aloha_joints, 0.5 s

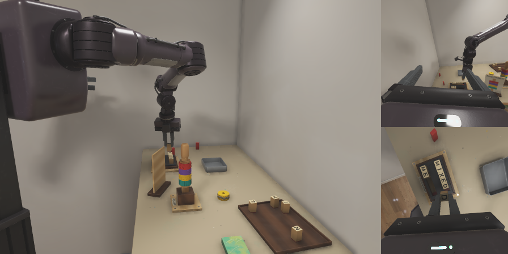R joints 85 24 -106 76 -61 -6 -59, 580 -98 126, 19 7 -98, 36 -93 0, 19. L joints -20 30 36 133 -57 12 -142, 451 218 399, 70 -71 -7, -70 -67 -24, 110. Torso joints 826. Base. Camera -397 -720 475, 86 45 -23, 46 -89 0
[-0.356, 0.532, 0.631, 2.327, -0.999, 0.210, -2.481, 1.00, 1.486, 0.416, -1.853, 1.331, -1.068, -0.111, -1.027, 0.17, 0.826, 0.000, 0.000, 0.000]

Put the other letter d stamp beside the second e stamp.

[-0.357, 0.531, 0.630, 2.330, -0.998, 0.208, -2.480, 1.00, 1.419, 0.190, -1.909, 1.064, -0.971, -0.019, -1.283, 0.00, 0.826, 0.000, 0.000, 0.000]
